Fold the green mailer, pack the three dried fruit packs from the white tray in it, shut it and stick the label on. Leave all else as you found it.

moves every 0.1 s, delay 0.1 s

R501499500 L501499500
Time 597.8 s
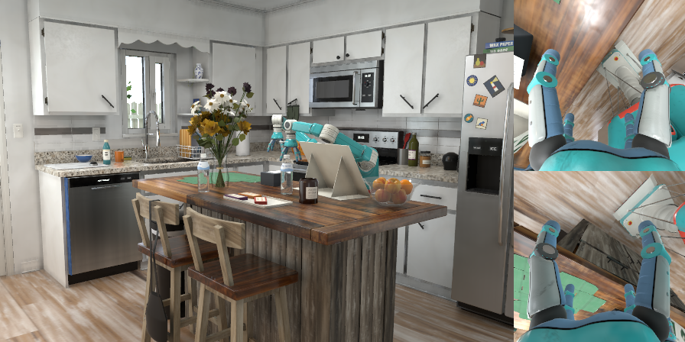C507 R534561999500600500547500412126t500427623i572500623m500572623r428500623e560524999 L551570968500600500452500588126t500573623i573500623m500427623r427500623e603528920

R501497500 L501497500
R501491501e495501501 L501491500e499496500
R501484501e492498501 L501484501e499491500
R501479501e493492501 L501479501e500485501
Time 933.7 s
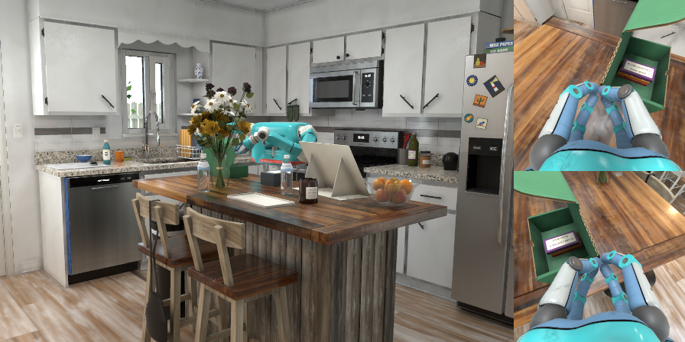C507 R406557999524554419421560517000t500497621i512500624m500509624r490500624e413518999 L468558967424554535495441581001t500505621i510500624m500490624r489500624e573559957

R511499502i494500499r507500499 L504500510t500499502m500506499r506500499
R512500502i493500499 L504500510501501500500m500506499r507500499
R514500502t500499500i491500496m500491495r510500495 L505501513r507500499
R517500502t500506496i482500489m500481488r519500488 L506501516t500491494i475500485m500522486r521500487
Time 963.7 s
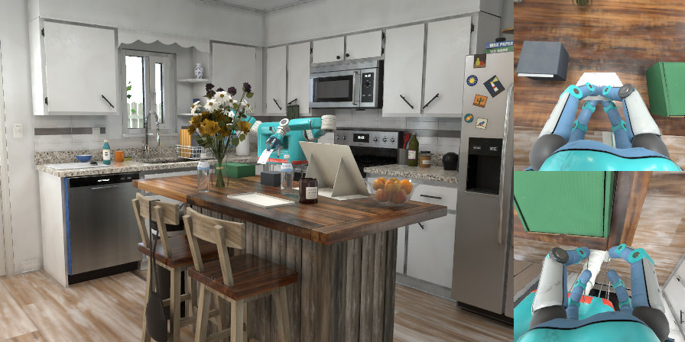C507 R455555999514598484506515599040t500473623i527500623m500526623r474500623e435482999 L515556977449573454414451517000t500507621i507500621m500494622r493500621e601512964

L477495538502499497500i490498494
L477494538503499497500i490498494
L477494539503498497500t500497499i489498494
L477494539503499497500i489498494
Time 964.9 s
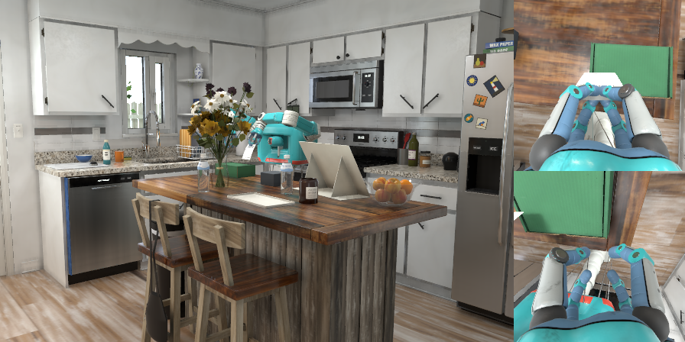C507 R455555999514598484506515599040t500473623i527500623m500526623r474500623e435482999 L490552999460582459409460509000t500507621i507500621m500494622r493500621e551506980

Li489497494m499513493
Li489497493m499513492
R500500495499500499500 L494502504497500503500i489497493m499513492
R498502484498500498500 L482507511493501508500i489497493m499513492
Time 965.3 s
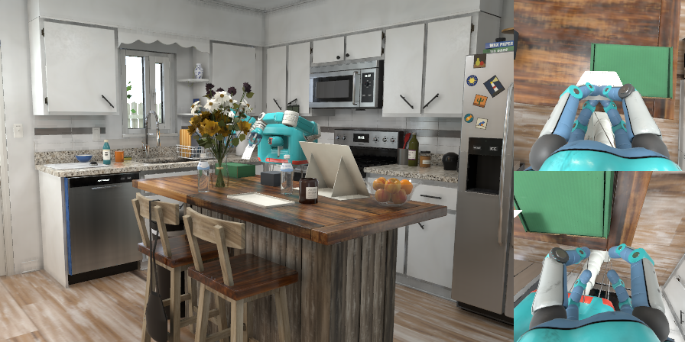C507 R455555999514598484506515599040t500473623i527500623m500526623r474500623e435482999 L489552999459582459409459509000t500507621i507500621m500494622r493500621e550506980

R495505475497500497500 L470511517489502512500i489497493m499513492
R493507470496500497500 L465513520487503514500i489497493m499513492
R493507468496500497500 L465514521486503515500i488497492m499514491r511500493
R494506468495500496500 L465514520486503515500t500495498i486497491m499516490r513500492
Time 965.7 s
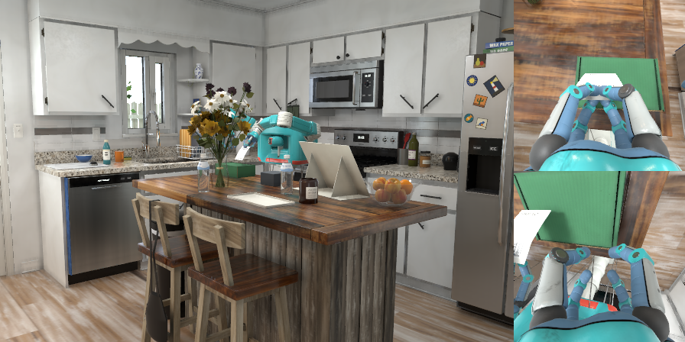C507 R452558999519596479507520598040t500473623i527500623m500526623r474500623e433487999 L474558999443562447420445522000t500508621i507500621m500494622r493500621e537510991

R495506468495501496500 L471517517489502513500t500494497i485497490m499517489r515500491
R495506468495501497500 L482522512493502508500i484497489m499518488r516500490e483507523
R496507469496500497500 L492525505496501504500t500496497i486497491m499515490r513500492e489500518
R499508472496500497500 L498524501t500498499i489496493m499512492r510500494
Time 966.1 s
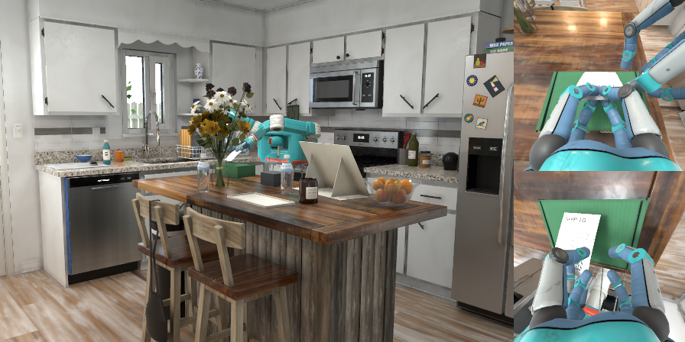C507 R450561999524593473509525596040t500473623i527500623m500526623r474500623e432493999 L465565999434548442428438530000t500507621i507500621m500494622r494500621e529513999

R502510477497500498500 L501522502i489496493m499512492
R505512481498500499500 L503518502i489496493m499512492
R508513484 L503514502i489496493m499513492
R511513489 L503511503i489496493m499513492
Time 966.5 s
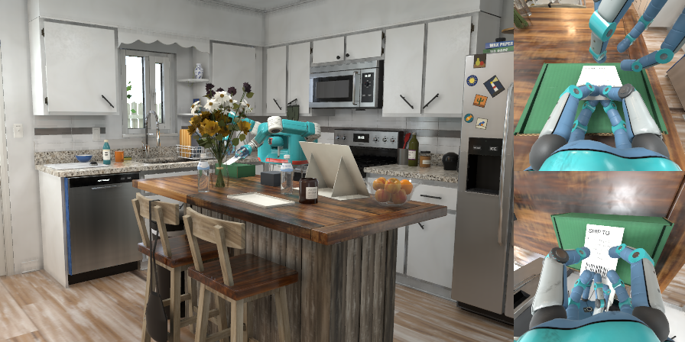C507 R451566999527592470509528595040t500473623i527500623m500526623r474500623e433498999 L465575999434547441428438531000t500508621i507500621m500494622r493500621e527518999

R511513491499500500500e504504488 L503509503i489496493m499513492
R512514492e504504488 L503509503i489496493m499513492e497502504
R509513494e503505490 L503506502i489496493m499513492e498498505
R505513498 L502502501i489496493m499513492
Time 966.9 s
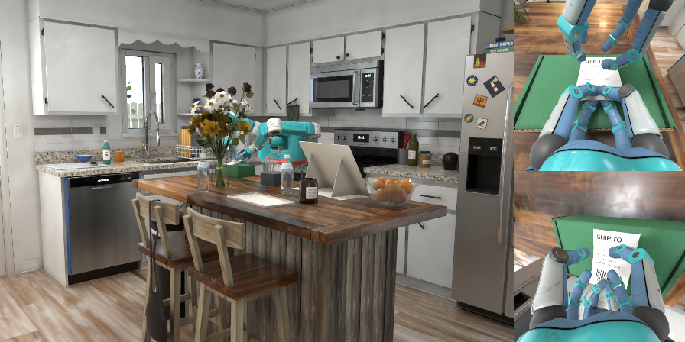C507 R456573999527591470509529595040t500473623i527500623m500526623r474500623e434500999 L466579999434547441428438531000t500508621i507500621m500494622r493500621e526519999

R502512500 Li489496493m499513492
R501509501 Li489496493m499513492
R501506501 Li489496493m499513492
R501504501 Li489496493m499513492
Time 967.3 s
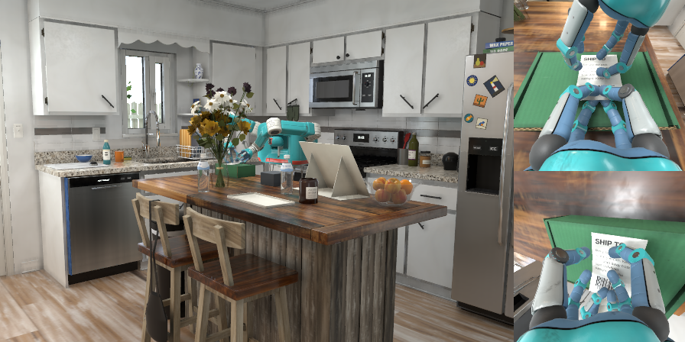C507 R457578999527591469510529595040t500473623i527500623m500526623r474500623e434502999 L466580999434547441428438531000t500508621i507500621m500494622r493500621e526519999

R500502501 Li489496493m499513492
R500501501 Li489496493m499513492
Li489496493m499513492
Rm500502501 Li489496493m498514492
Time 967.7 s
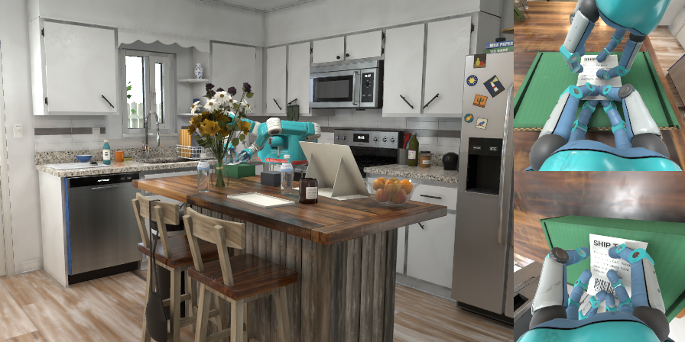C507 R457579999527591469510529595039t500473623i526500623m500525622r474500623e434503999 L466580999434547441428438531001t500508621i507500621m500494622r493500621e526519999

Li489496493m498514492
L501497501t500499499i494498497m499507496r505500497
Ri501500500m500503502 L500495501t500499500i499500500m500500499r501500500
L500495501t500502500i501500500m500498500r499500500
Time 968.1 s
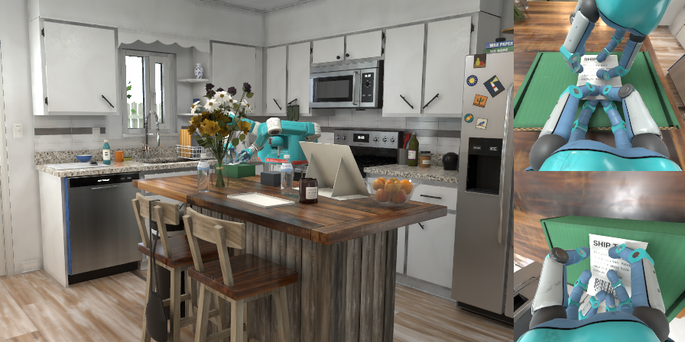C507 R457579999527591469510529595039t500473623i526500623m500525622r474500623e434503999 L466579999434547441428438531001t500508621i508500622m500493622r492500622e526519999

L501495501t500503500i503500500m500497500r497500500
Rm500504502 Lt500504500i504500500m500496500r496500500
L502496501t500509501i509500500m500490500r491500500
L502496501t500513501i514500501m500482500r484500500
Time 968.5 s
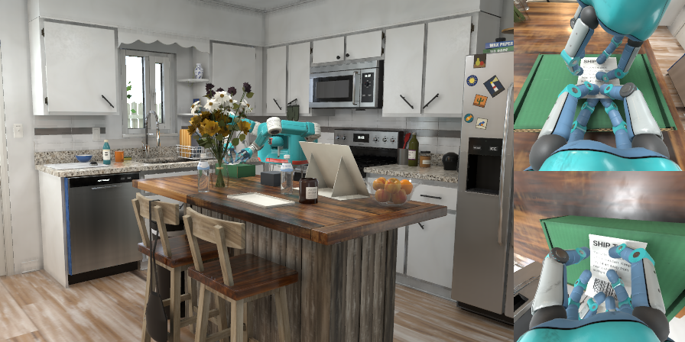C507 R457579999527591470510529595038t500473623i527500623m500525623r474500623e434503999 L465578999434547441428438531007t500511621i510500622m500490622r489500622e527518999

Rm500505502 L502496501m500481500r482500500
Rm500505501 L502496501t500507501i509500501m500482500r487500501
L503496501t500503501m500486500r496500501
L504497502t500502501m500490500r501500501
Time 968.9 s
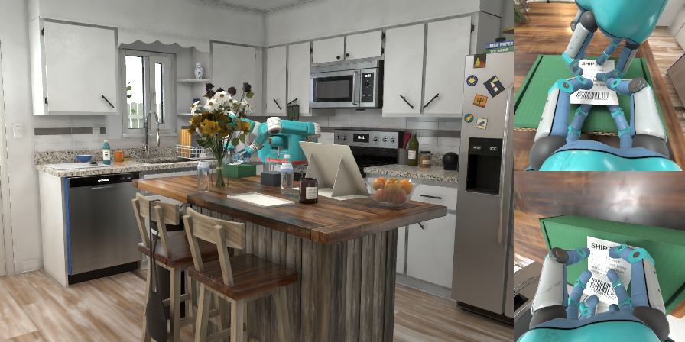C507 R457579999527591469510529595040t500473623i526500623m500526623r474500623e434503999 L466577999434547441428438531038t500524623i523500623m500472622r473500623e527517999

L506498504t500501500e499493504
L507498506m500497501e498491507
L509498508m500500501e497491510
L511499510m500503501e497494509
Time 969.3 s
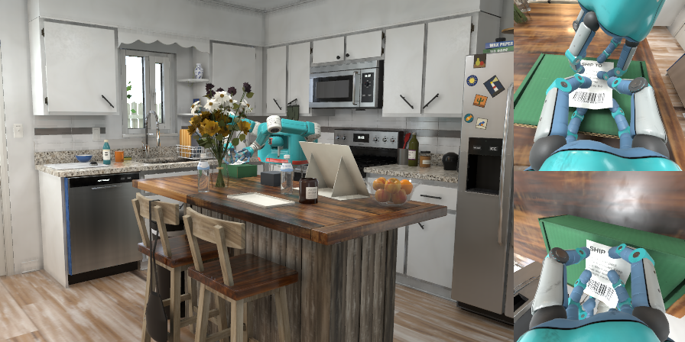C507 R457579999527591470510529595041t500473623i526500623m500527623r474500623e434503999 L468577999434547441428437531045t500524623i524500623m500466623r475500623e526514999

L512499511m500505500e497495509
L513497505504500497500m500506500e503490498
L514492494511501491500m500507499e515486476
Rm500503501 L516489485517502487500m500506499e526485460
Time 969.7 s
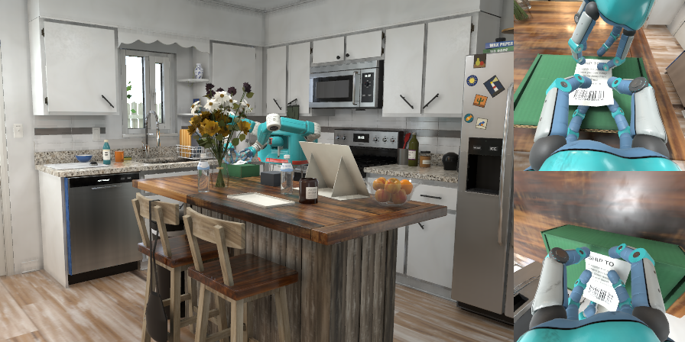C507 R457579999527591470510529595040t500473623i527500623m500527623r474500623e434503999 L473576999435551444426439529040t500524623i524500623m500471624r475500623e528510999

L517488480519502485500m500504499
L517487479520502484500
L517486478520502484500
L518486474520502485500
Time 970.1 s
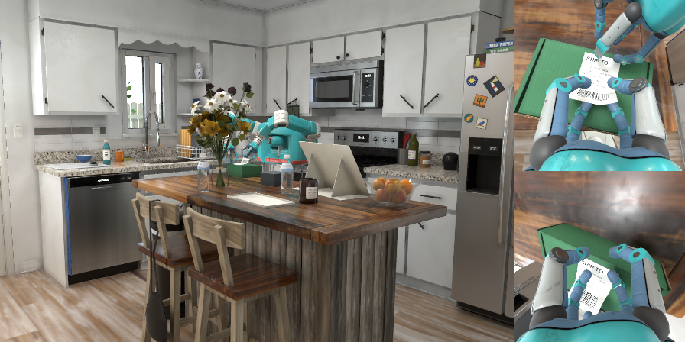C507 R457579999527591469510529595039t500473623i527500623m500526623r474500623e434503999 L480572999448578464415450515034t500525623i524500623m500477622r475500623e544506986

L519484470520502485500m500499501
Rm500499500 L520483468520502484500m500498501
L521483468520503484500
Rm500497499 L522483468520503485500
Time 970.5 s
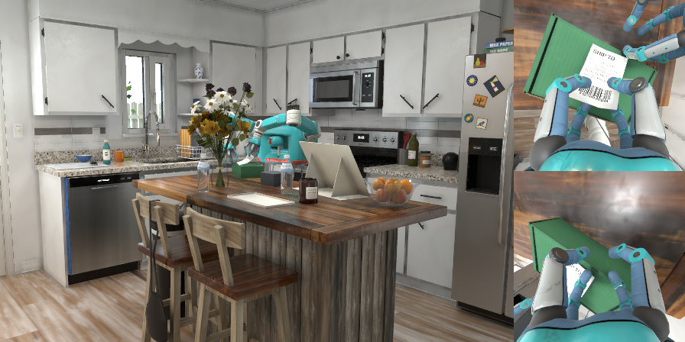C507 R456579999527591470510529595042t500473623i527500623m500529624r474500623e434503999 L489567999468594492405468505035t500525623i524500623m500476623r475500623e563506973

L522483467520502485500m500499500
L522483467520502484500
L521484467520503484500m500499500
L517487475516502488500
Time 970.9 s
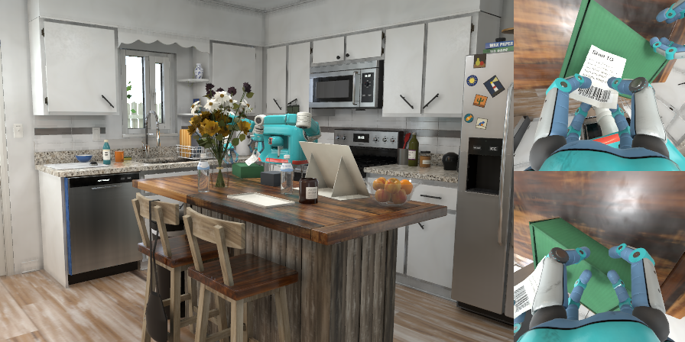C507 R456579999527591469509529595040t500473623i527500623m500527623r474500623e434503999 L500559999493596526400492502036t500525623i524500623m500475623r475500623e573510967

L509493489
hold
hold
hold
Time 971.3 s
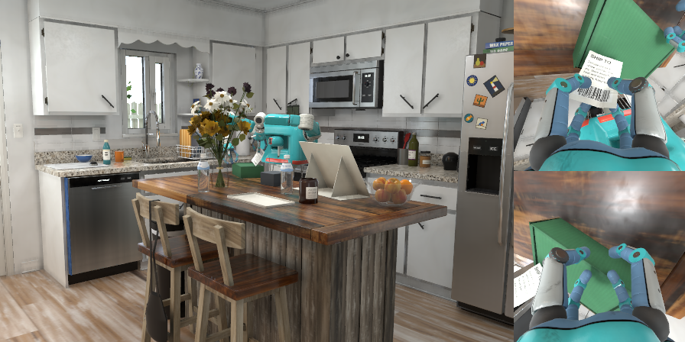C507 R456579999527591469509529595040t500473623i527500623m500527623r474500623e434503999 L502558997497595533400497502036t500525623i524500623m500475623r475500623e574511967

hold
hold
L501499501500501500500
hold
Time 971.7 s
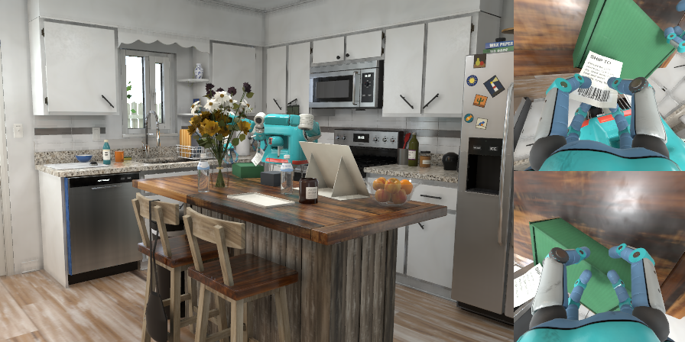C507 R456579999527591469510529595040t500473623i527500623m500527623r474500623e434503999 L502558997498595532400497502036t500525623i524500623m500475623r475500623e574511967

hold
hold
L501493502
L501487503
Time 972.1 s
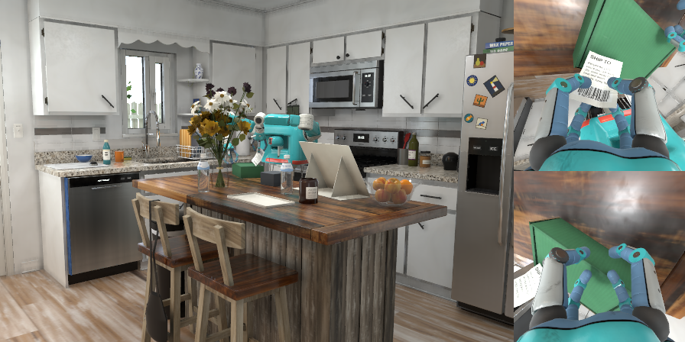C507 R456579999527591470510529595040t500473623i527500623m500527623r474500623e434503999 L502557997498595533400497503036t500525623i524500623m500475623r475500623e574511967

L501482503
L501482505498500501500m500501500
L498486512493500505500
L495492518488501509500e500484505
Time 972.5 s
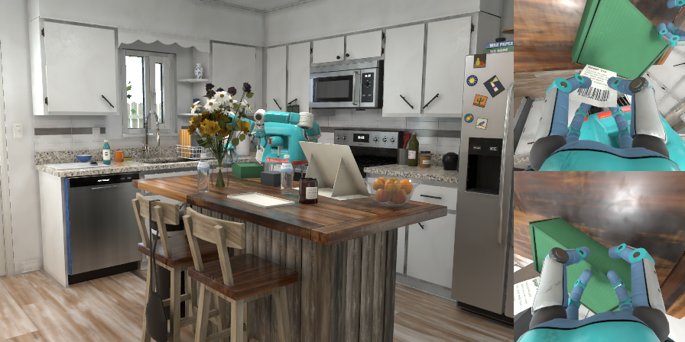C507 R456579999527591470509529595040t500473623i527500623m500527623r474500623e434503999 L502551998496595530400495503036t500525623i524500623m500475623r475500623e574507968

L493496521486502510500
L493499521485502511500
L493501520485502511500
L493502520485502511500
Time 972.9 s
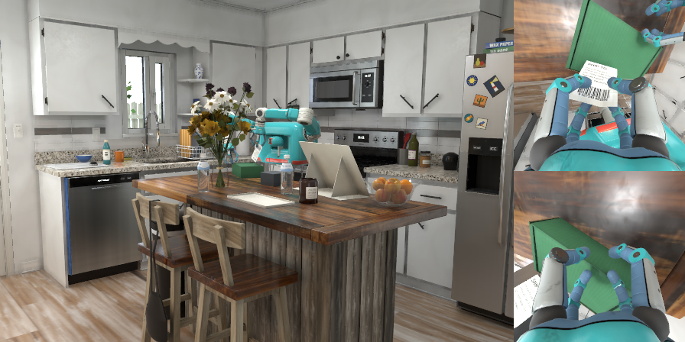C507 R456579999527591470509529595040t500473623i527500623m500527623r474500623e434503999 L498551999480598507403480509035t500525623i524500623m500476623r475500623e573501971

L493501521485501511500
L493501521485501511500m500499499
L493502521485502511500
L493502520485502510500
